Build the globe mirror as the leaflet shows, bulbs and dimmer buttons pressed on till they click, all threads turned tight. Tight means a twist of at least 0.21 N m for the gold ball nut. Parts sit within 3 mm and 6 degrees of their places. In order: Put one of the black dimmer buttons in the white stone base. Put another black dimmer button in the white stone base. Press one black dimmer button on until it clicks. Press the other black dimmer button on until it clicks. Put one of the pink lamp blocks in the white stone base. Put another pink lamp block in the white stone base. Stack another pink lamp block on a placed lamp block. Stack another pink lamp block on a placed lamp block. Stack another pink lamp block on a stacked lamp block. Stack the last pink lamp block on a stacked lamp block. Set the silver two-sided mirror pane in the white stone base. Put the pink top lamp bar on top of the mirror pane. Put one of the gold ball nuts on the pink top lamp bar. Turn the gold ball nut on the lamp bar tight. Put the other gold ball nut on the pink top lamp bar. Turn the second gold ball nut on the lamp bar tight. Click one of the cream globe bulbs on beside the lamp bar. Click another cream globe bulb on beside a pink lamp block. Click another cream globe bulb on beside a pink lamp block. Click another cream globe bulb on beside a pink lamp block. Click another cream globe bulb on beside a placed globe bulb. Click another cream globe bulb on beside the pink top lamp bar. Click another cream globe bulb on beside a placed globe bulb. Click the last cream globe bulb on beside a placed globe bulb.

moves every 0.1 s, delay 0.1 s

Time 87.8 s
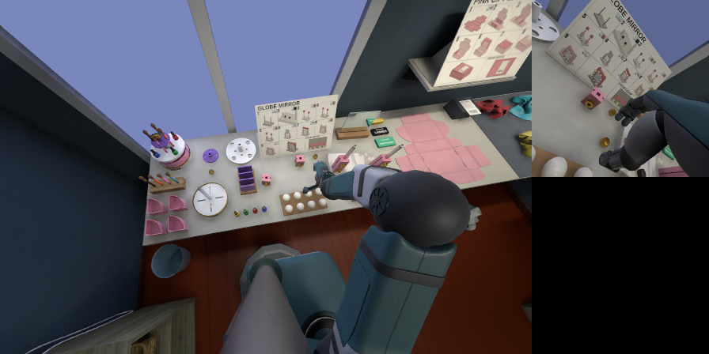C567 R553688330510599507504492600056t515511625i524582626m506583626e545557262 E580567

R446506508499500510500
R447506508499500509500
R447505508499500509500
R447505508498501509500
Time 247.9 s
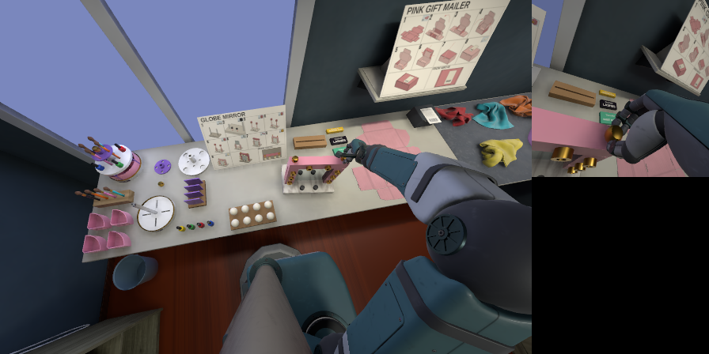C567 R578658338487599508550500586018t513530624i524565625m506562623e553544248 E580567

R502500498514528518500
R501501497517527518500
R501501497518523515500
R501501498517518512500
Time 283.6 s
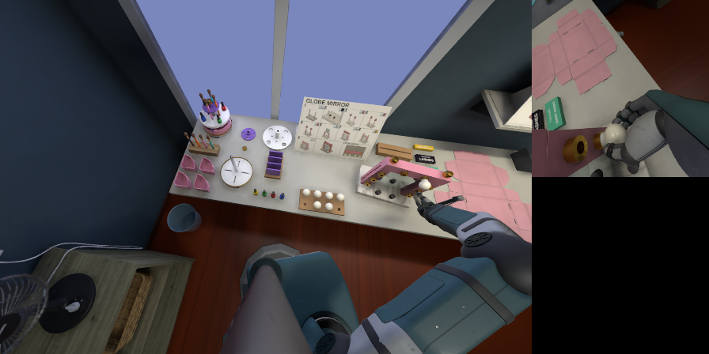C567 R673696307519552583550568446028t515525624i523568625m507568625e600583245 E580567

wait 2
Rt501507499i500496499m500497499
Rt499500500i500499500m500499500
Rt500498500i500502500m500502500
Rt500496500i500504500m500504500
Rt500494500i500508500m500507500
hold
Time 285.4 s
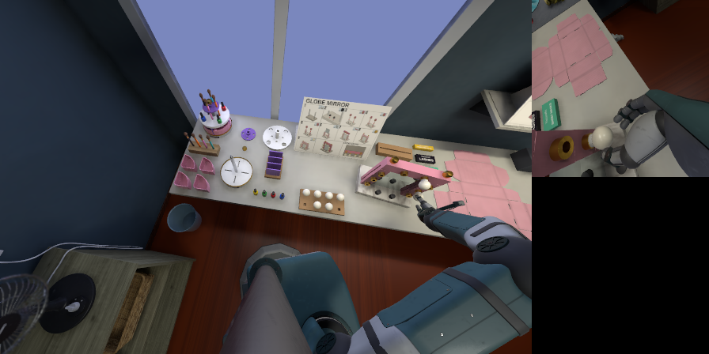C567 R667693299517554582556564447043t515517624i524576626m507576625e598574241 E580567

R453500501484467486500
R450501505483464485500
R449501505483463485500
R449501505483463485500
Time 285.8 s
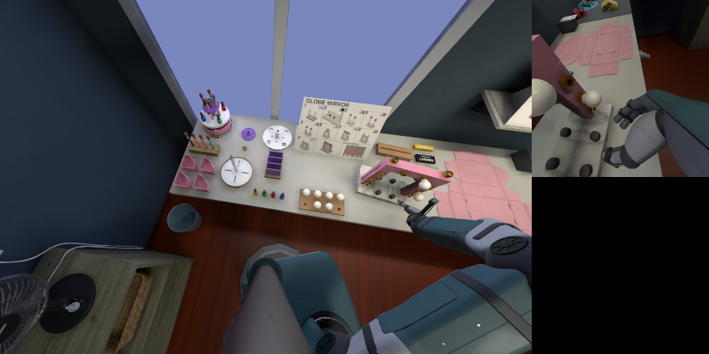C567 R648693297495569572584541466043t515517624i524576626m507576625e593568242 E580567

R449501507484463484500
R449501508485463484500
R449502507485463484500
R449502507486463484500
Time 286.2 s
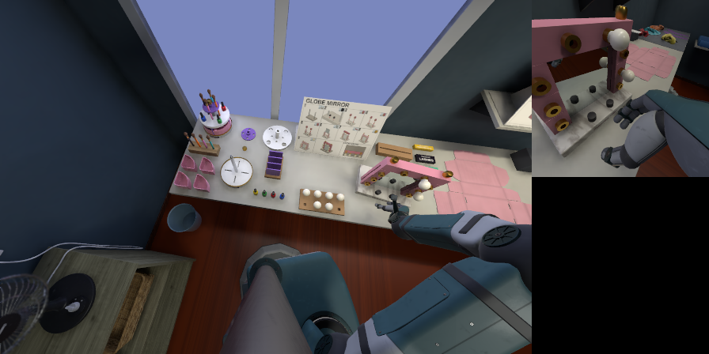C567 R626694298481587545598515512043t515517624i524576626m507576625e586563246 E580567

R449501507486463483500
R449502506487463483500
R449502506488463482500
R449503506489462482500
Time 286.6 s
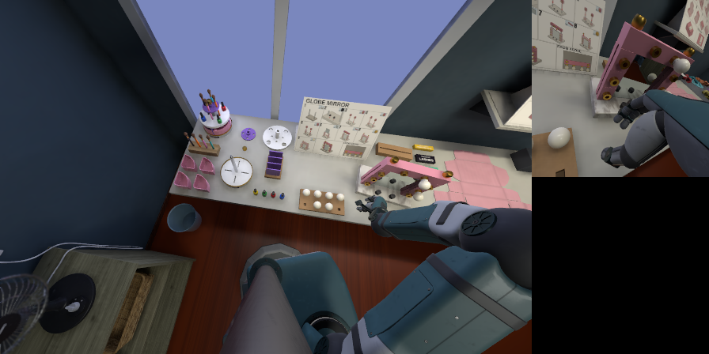C567 R605695298489598516578499562043t515517624i524576626m507576625e577560251 E580567

R450503505490462482500
R450503504491463481500
R450503503492462481500
R450503503492462481500
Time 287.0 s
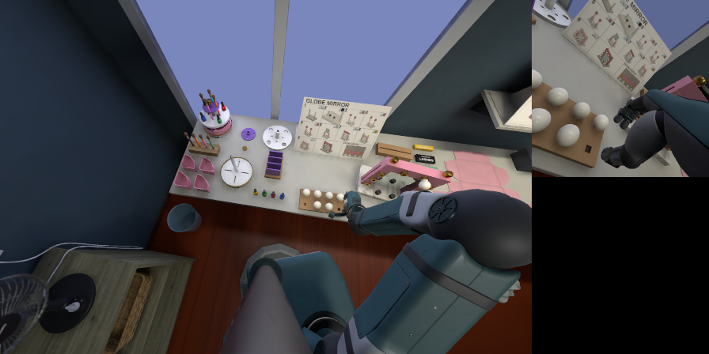C567 R585696299514599501531495595043t515517624i524576626m507576625e566558257 E580567

R451503503493462480500
R451504501495462480500
R455507501496465481500
R461511501497469483500
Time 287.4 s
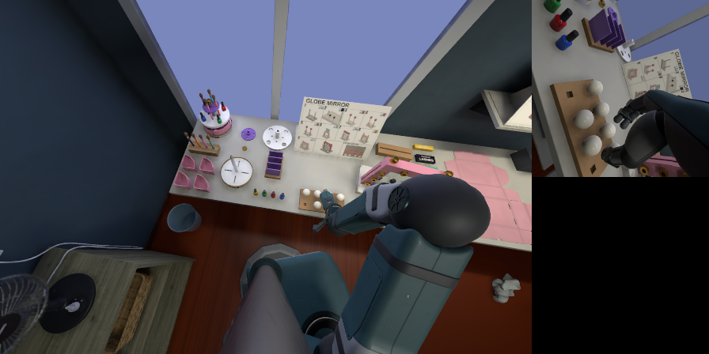C567 R565697299542590508473504596043t515517624i524576626m507576625e553559263 E580567

R475515501498478488500
R492518502499490494500
R501515503
hold
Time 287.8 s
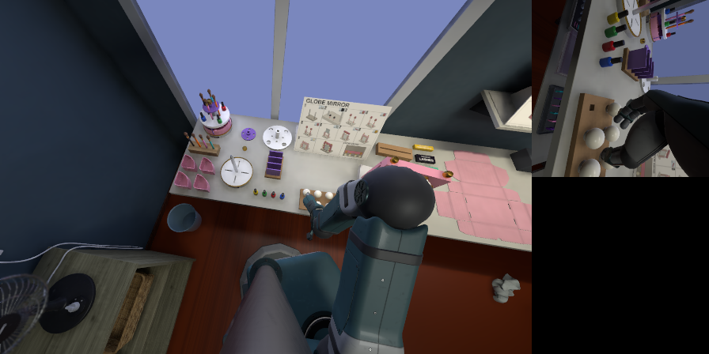C567 R556704301554581521445515582043t515517624i524576626m507576625e546567269 E580567

R500501500
hold
hold
R504508501500501500500
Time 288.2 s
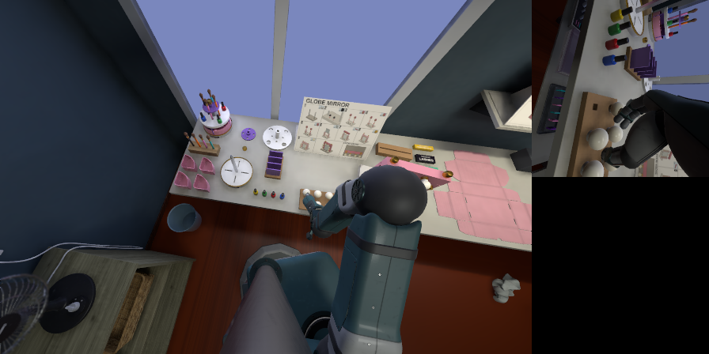C567 R556705301554581521445515582043t515517624i524576626m507576625e546568270 E580567

R507515502500502500500
R508518502500503501500
R507517503
R506515502501502500500
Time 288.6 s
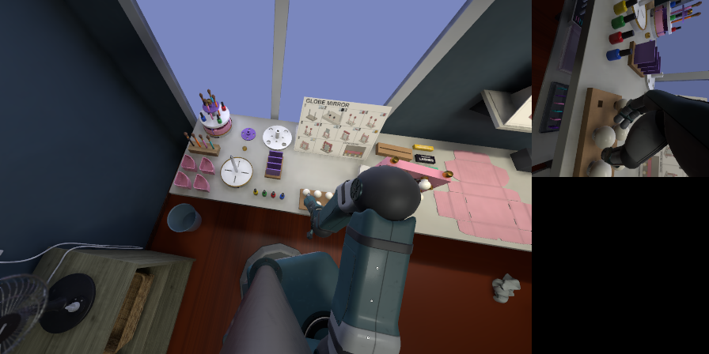C567 R558710301554582520448515584043t515518624i524576626m507576625e548573272 E580567

R506512502
R504507501
R501502500
hold
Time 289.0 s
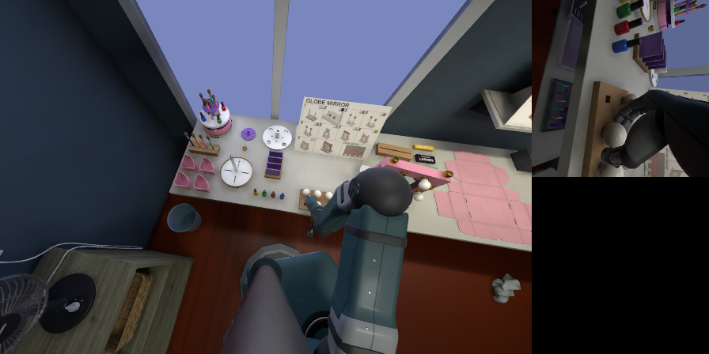C567 R560716302554582519449514585043t515518624i524576626m507576625e550578274 E580567

hold
Rt500506500i500494500m500495500
hold
Rt500505500i500494500m500495500
Rt500504500i500494500m500495500
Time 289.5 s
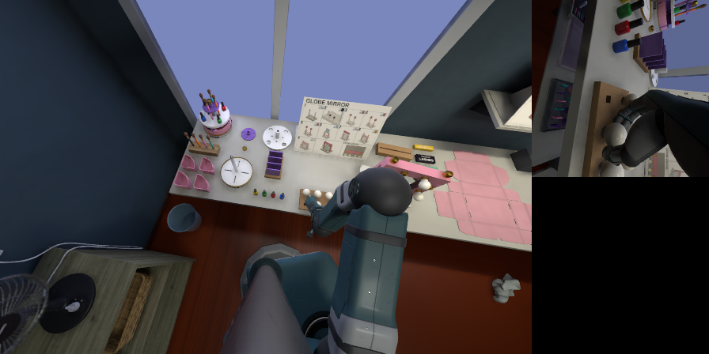C567 R560716302554582519449514585034t515522624i524571626m507572625e550578274 E580567

Rt500504500i500494500m500495500
Rt500501500i500498500m500499500
Rt500507499i499497499m500498499
Rt501513497i499494498m499495498
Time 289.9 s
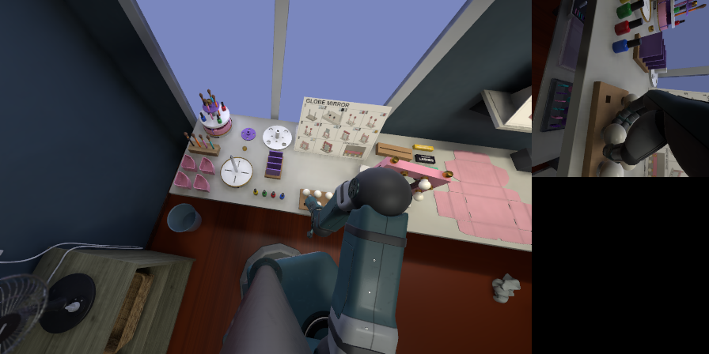C567 R560716302555582519449514585031t515523625i524568626m507569626e550578274 E580567

Rt501517496i499492498m499493498
Rm500493498
R500495500t501516496i499491498m500492498
R500485500
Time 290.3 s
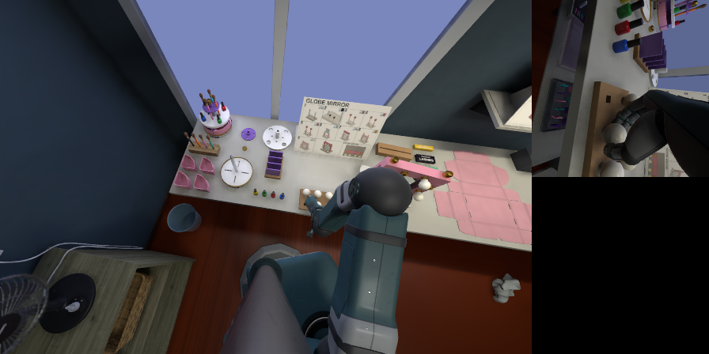C567 R560715302555582519449514585028t515525624i524568626m506569625e550578274 E580567

R501474500500501501500m500492497
R504465500500504503500
R511466501503513508500
R522474502506525516500
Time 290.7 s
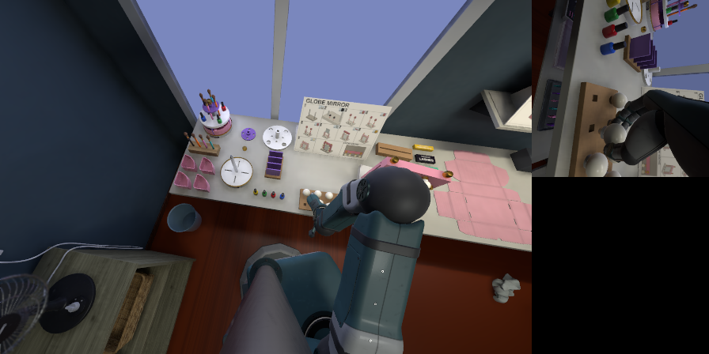C567 R561705302553583518451513586028t515524624i524567626m507568625e550568269 E580567

R530483503508532521500
R533487503510535522500
R534489502511535522500
R534489502512535522500
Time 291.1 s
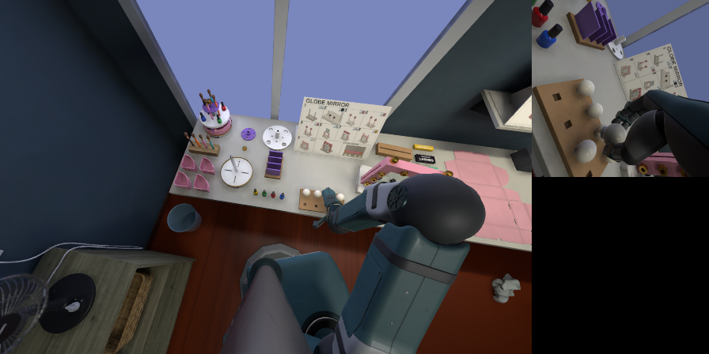C567 R573696304530595508500492600028t515524624i524567626m507568625e559560261 E580567

R534489501513535522500
R534490500514534522500
R534490499515534522500
R534490499516533522500
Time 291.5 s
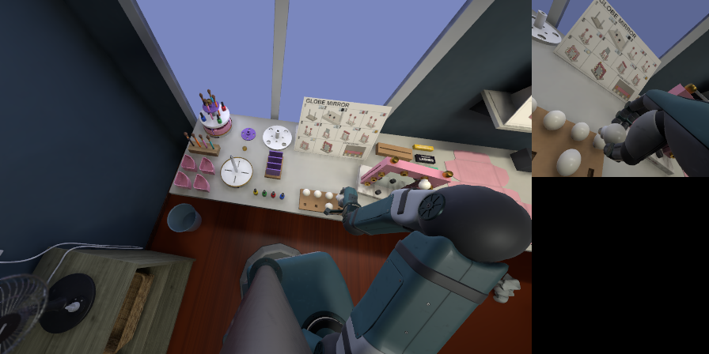C567 R586692305502598519553483583028t515524624i524567626m507568625e567558256 E580567

R535490499517533522500
R535491499518533522500
R534492498519532522500
R533492498520531522500
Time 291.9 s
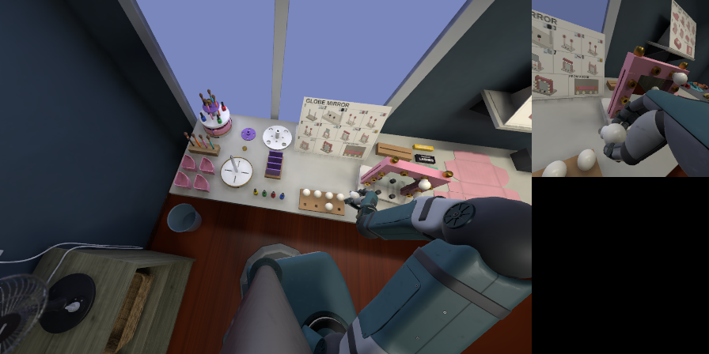C567 R598688306487589543587490548028t515524624i524567626m507568625e573559253 E580567

R533491498521531522500
R533492498522530522500
R532493502520527520500
R529494509518522518500
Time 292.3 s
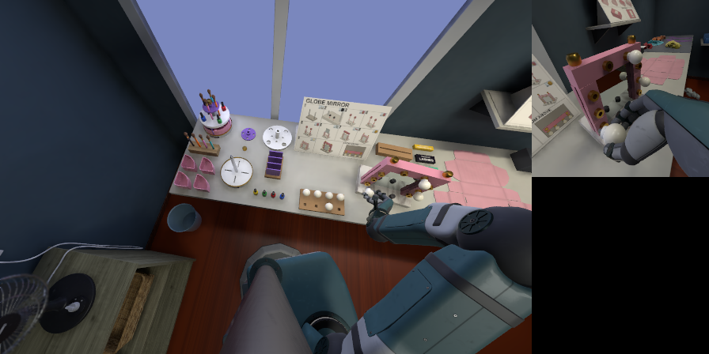C567 R612683307487566574599515504028t515524624i524567626m507568625e579561251 E580567

R523496515513515513500
R514498518506507507500
R507499514501502503500t502517496
R503499506500500501500
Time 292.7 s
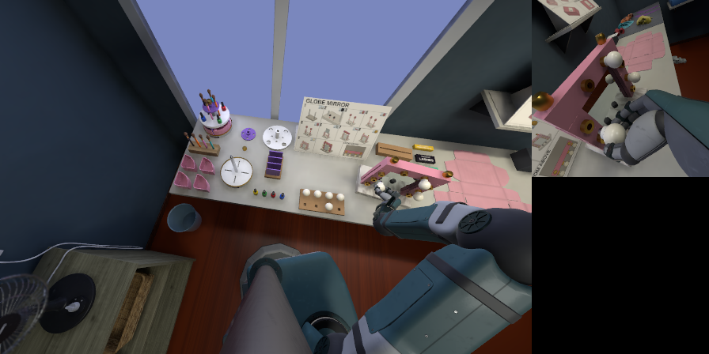C567 R622681314494548587592536486028t515524624i524567626m507568625e581563251 E580567

R501500501
hold
hold
R503499504498497496500
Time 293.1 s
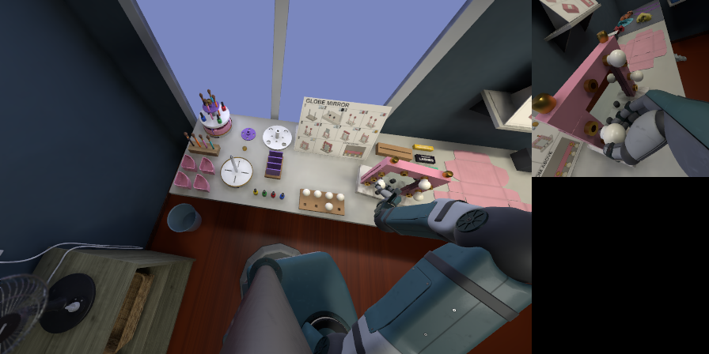C567 R623681316494548587592537486028t515524624i524567626m507568625e581564252 E580567

R506499508496494492500
R506500510497495494500
R504500509
R502499506
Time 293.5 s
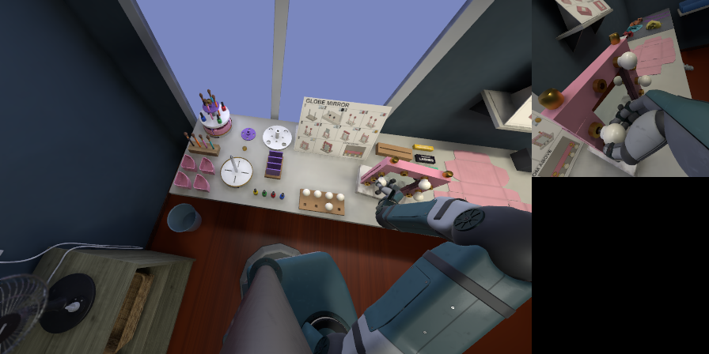C567 R625681319492552585595529491028t515524624i524567626m507568625e581565252 E580567

R501499502500500500500
hold
hold
R501500502
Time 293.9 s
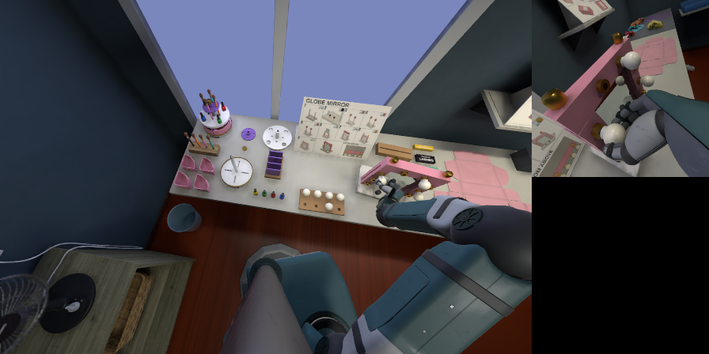C567 R625681320492552585595529491028t515524624i524567626m507568625e581565253 E580567

R502500505
R502500506500500501500
R501501505
hold
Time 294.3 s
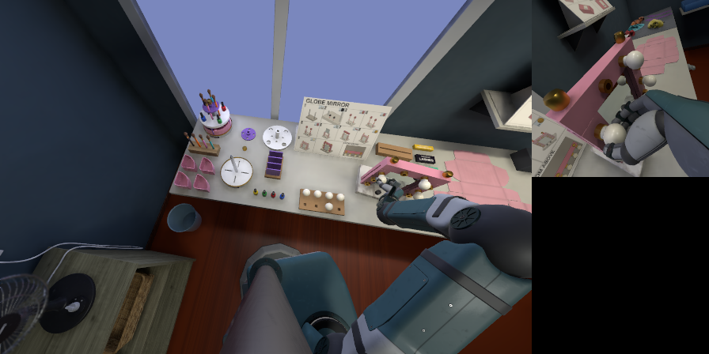C567 R625681323492552585595530491028t515524624i524567626m507568625e581566254 E580567

hold
R501500500
R500500497500500499500
R500501497
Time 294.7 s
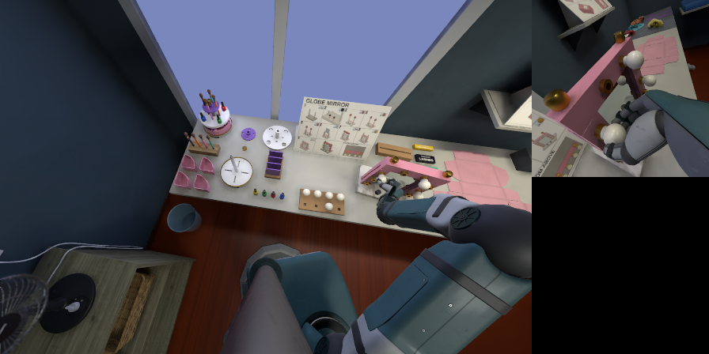C567 R625681322492552585595530491028t515524624i524567626m507568625e581566253 E580567

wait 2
Rt501509498i499495499m500497499
R500500498t499500500i500499500m500501500
Rt500498500i500502500m500502500
Rt500496500i500504500m500504500
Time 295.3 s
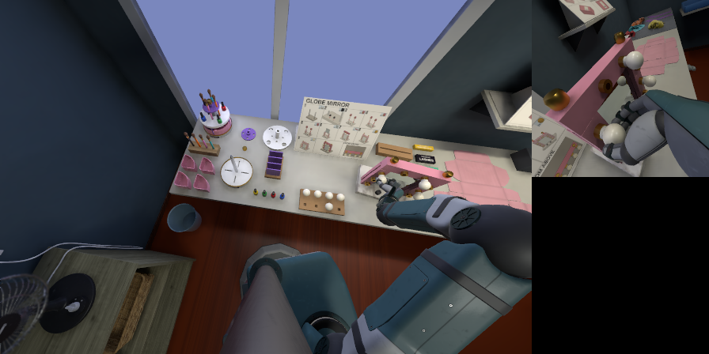C567 R625681322492552585595529491031t516522625i525568626m507569625e581566253 E580567

Rt500493499i499510499m500507500
Rt500495499
Rt500498500i500504500
hold
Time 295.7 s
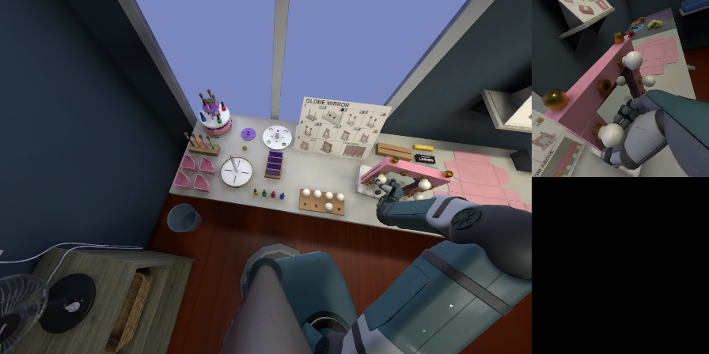C567 R625681321492552585595529491044t516517624i524577625m507576625e581566253 E580567

Ri500499500
hold
R500499497
R499496491500501500500
R496493482498500498500
R492490473495497495500
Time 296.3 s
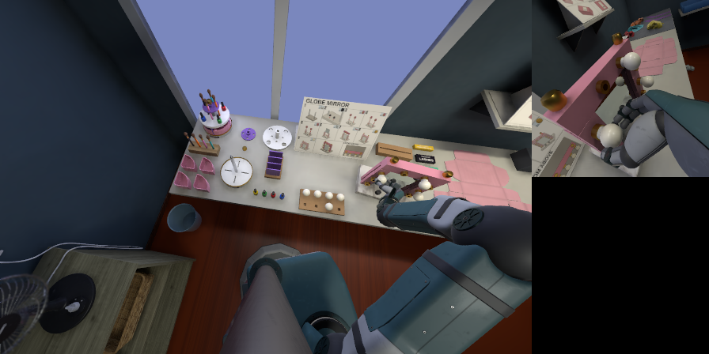C567 R625680320492552585595530490044t516517624i524576625m507576625e581565252 E580567

R485493474490490489500
R476500484483480482500
R471505493479474479500
R469506497478471477500
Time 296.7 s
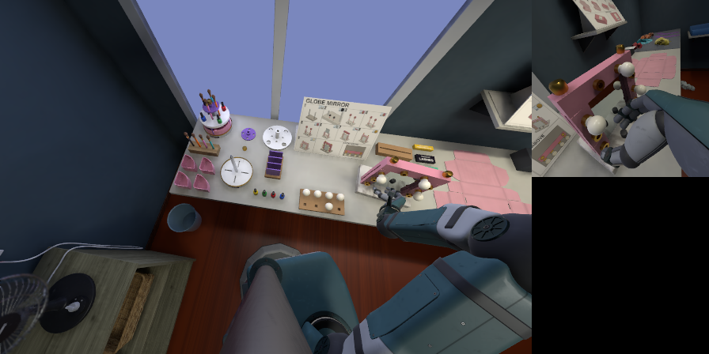C567 R617679309489570571599508507044t516517624i524576625m507576625e578558248 E580567

R468506498479470477500
R467507497480470477500
R467507497481469477500
R467507498481469477500
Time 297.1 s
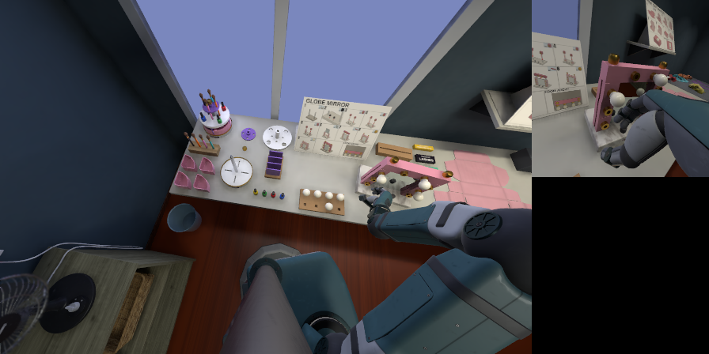C567 R604683306493591541584483551044t516517624i524576625m507576625e572555250 E580567

R467507497482469477500
R468508496483468477500
R467509496484468476500
R467510496485467476500
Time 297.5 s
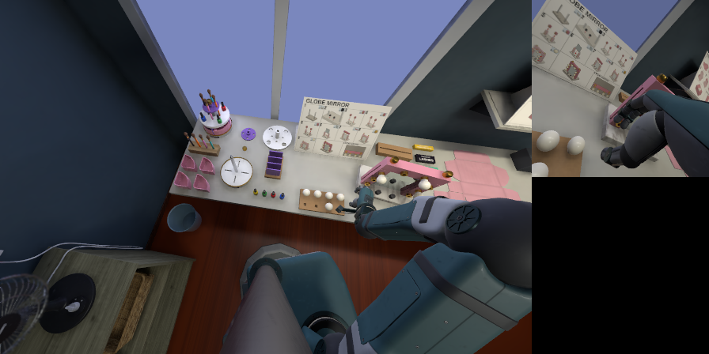C567 R592686303511598519549478584044t516517624i524576625m507576625e567554252 E580567

R467512495485467476500
R467513495487467476500
R467516494488467476500
R468518493489467476500
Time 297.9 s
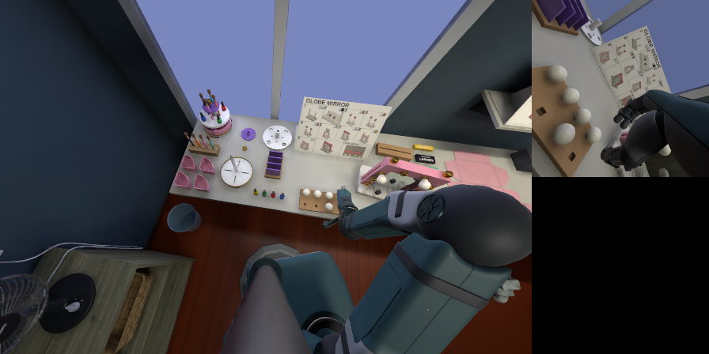C567 R580691300540591512495490599044t516517624i524576625m507576625e561556258 E580567

R472521493490469477500
R477524495491472479500
R487524498494480485500
R499522501497492493500
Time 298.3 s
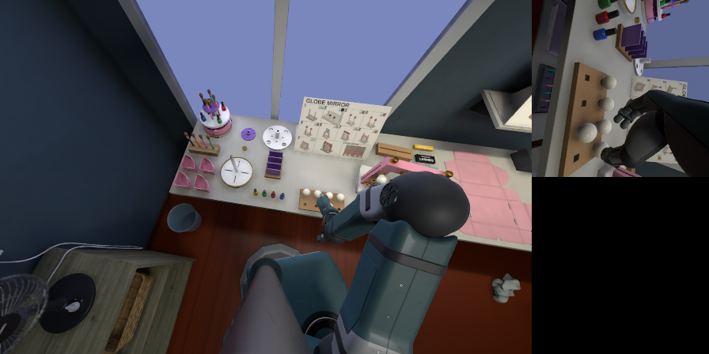C567 R569699298562575523451514586044t516517624i524576625m507576625e554565266 E580567

R504515501
R503507501
hold
hold
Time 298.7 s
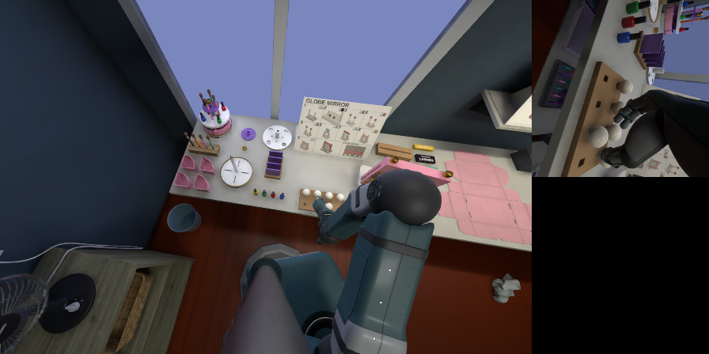C567 R569706298565572526446520582044t516517624i524576625m507576625e555572270 E580567

R504506502500501500500
R508513504500502500500
R509516504500502500500
R508516504501502500500
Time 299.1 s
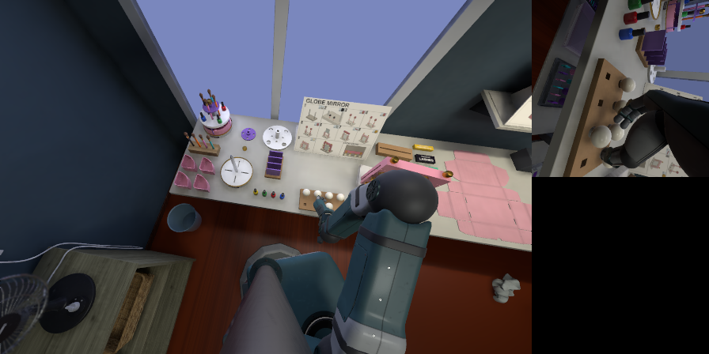C567 R572710299565572525447519583044t516517624i524576625m507576625e557577271 E580567

R507514502501502500500
R506512501500502500500
R504507501
hold
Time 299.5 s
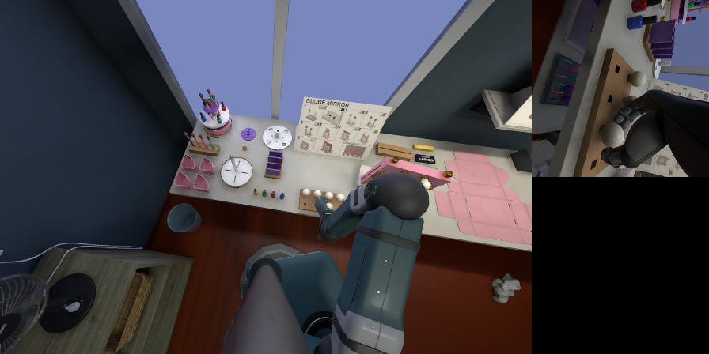C567 R574715300566572524449519584044t516517624i524576625m507576625e559581273 E580567

hold
Rt500505500i500495500m500495500
hold
Rt499505500i500495500m500495500
Rt499504500i500495500m500495500
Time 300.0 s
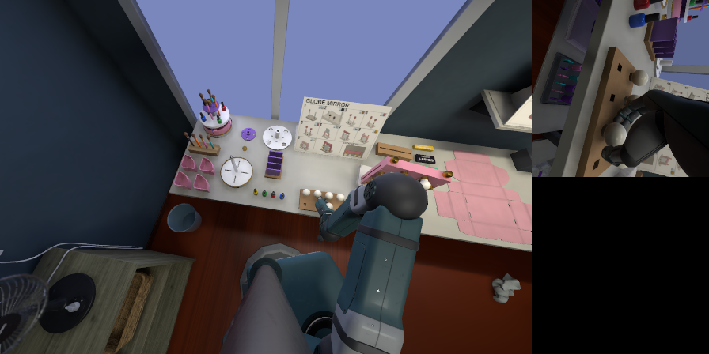C567 R575716300566572523449519584035t516521624i524572625m507572625e559582273 E580567

Rt500504500i500495500m500495500
Rt500505500i500495500m500498500
R500500500t500503500i500499500
Rt501509498i499497499m499496499
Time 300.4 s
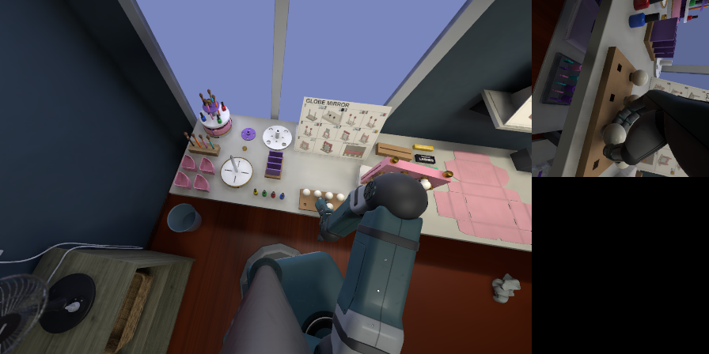C567 R575716300566572523449519584030t515523625i524568626m507569625e559582273 E580567

Rt501514496i499494498m499493498
Rt501511497i499495498m500495498
R500498500t501511498i499493499m500493498
R500490500i499493499
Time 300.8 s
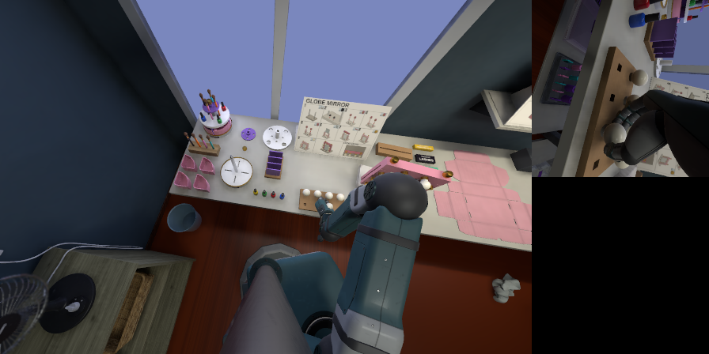C567 R575716301566572523449519584028t515525624i524568625m506568625e559582273 E580567

R500480500
R501470500500502502500
R505466501502507505500
R514474502505517513500
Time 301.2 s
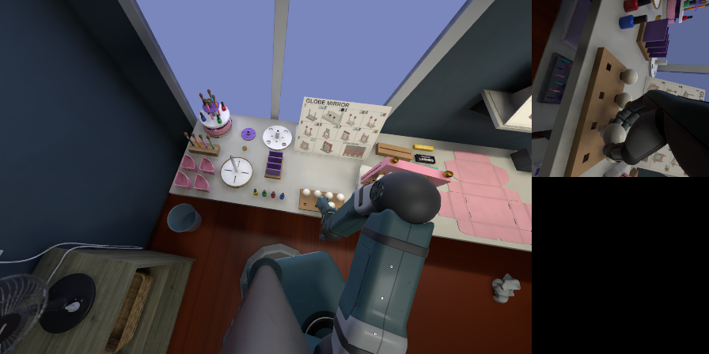C567 R575708301565572523450518585028t515524625i524567626m506568625e558573270 E580567

R522486504508527521500t500513497m500495498
R526494505510532524500
R526498504511533524500
R526499503512533524500
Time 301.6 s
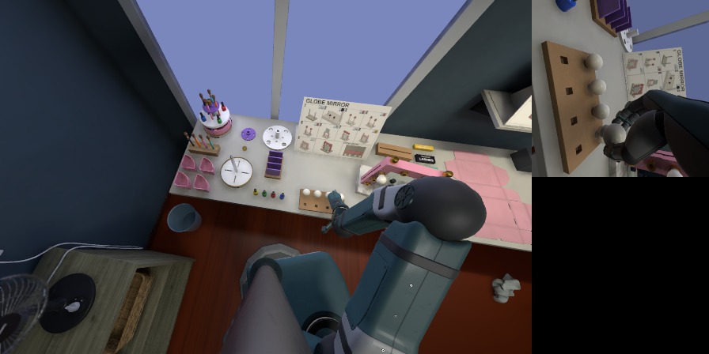C567 R583701302545589509488496599028t515524625i524567626m506568625e565565263 E580567

R526498503513533524500
R527499503514533523500
R527500502515533523500t501513497m500494498
R527500501515532523500t501515496i499493498m500493498
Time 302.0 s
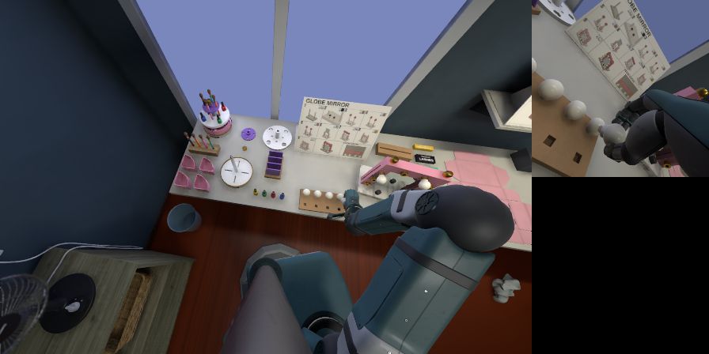C567 R592700304519598511534483592028t514524625i524567626m506568625e570566260 E580567

R526500500516532523500t502516496i499492498
R526501500517532523500t502517496m500492498
R526504500517532522500m500492497
R527507500518531522500
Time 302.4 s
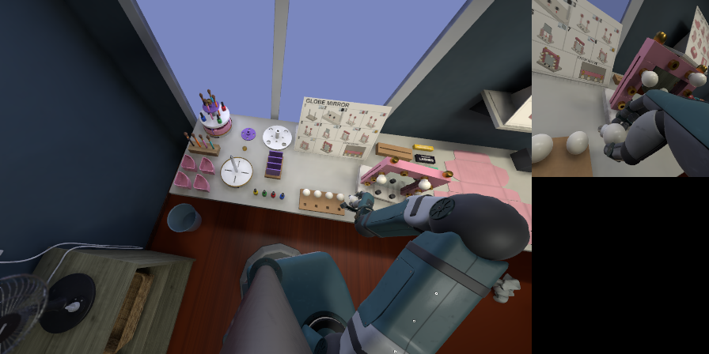C567 R602701305493595531579486560028t515525624i524567626m506568625e578569258 E580567

R526510499518531522500
R525515499519531522500
R525519500519530522500
R524518506517525519500
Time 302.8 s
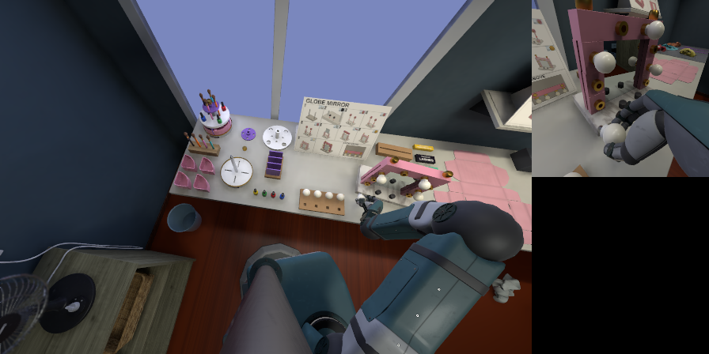C567 R613705307485578561598507516028t515525624i524567626m507568625e584577257 E580567

R522514513514519515500
R516508517508511510500
R510502518
R505500511500500501500
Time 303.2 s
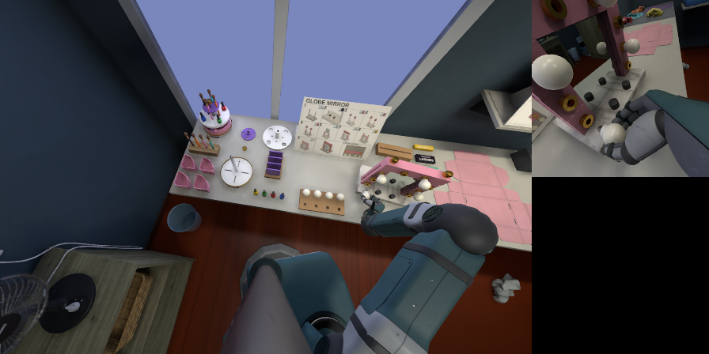C567 R622710314488560579595531491028t515525624i524567626m507568625e587587259 E580567

R502499503500500500500
R501499499
hold
hold
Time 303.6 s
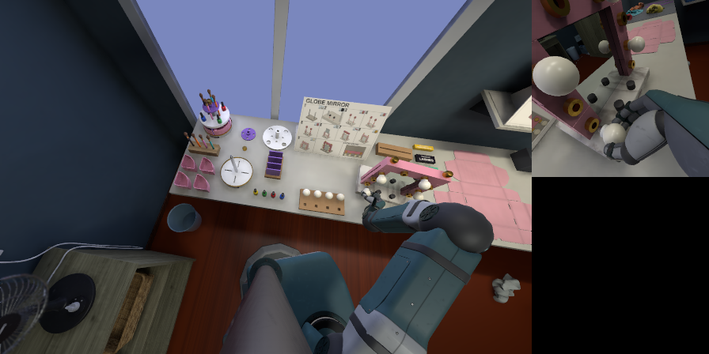C567 R623710316488560579595531491028t515525624i524567626m507568625e587587259 E580567

hold
R502500505499500501500
R504500510498499501500
R504500510
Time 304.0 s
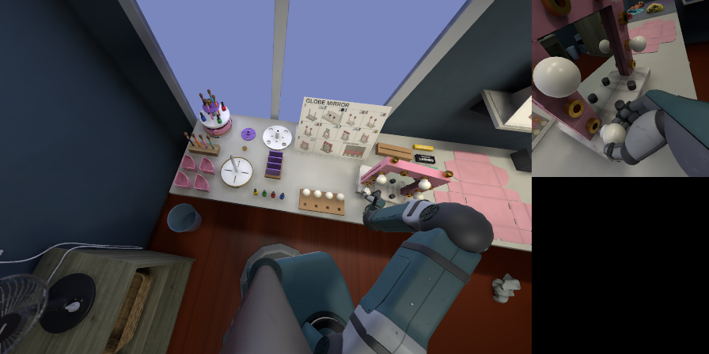C567 R623710318487561578594532491028t515525624i524567626m507568625e587587260 E580567

R503500508
R502500504500500501500
hold
R500499500
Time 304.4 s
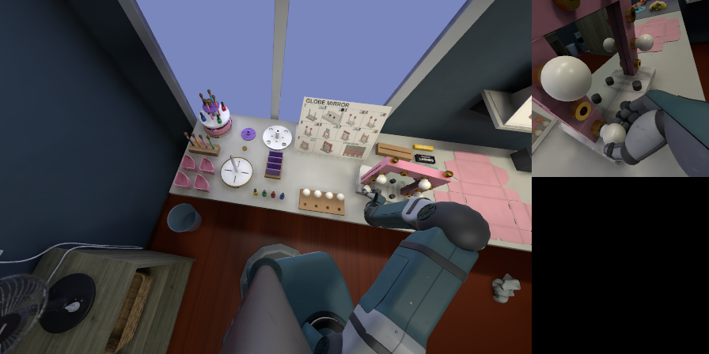C567 R624710321486562578594532491028t515525624i524567626m507568625e587587260 E580567

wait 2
R501500502
R502500505
R502500506
R502500505
